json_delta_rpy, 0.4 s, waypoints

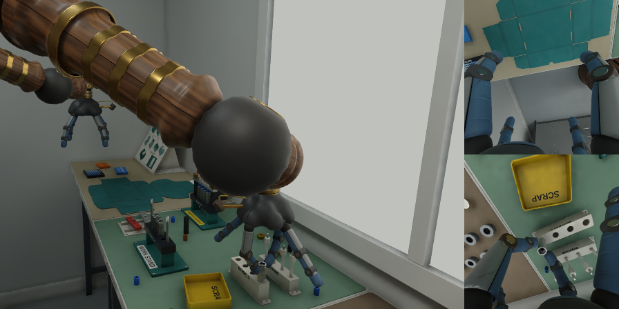R 508 -518 92, 0 0 -100, 97 -24 0, 26, tips 0 -23 178, 146 0 158, 0 23 179, -146 0 158. L 823 446 240, 0 0 -100, 0 -100 0, 195, tips 0 110 179, 110 0 179, 0 -110 179, -110 0 179. Camera -232 -817 520, 87 46 -20, 47 -88 4

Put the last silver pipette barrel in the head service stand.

{"right": {"position": {"x": -0.1, "y": 0.5, "z": -2.8}, "rotation": {"roll": 0.1, "pitch": 0.1, "yaw": 0.0}, "grip": 0.07, "thumb": {"thumb_x": 0.0, "thumb_y": 6.2, "thumb_z": 0.0}, "index": {"index_x": -0.1, "index_y": 0.0, "index_z": 0.1}, "middle": {"middle_x": 0.0, "middle_y": -7.5, "middle_z": 0.2}, "ring": {"ring_x": 0.1, "ring_y": 0.0, "ring_z": 0.1}}, "left": {"position": {"x": 0.1, "y": 0.2, "z": -0.1}, "rotation": {"roll": -0.1, "pitch": -0.1, "yaw": 0.0}}}
